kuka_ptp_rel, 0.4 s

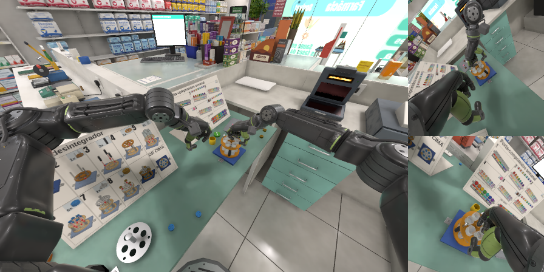R joints 88 25 -94 69 101 -49 -18, 604 -47 100, 0 0 -100, 53 85 0, 16, tips 17 25 107, 17 69 108, 6 44 74, -10 40 66, -21 39 60. L joints 96 48 -85 120 75 -67 41, 453 101 201, 0 0 -100, -82 57 0, 17, tips 17 -25 107, 17 -69 108, 6 -44 74, -10 -40 66, -22 -39 60. Torso joints 455. Base. Camera 108 17 553, 74 14 -66, 19 -98 0

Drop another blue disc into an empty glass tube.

R: PTP_REL {A1 3.58, A2 10.70, A3 -2.86, A4 8.16, A5 -4.53, A6 1.38, A7 11.44}
R: GRIP(16.1)
L: PTP_REL {A1 0.09, A2 0.00, A3 0.07, A4 -0.10, A5 0.18, A6 -0.06, A7 -0.12}
L: GRIP(16.8)
SET_torso({t1 -1.1})
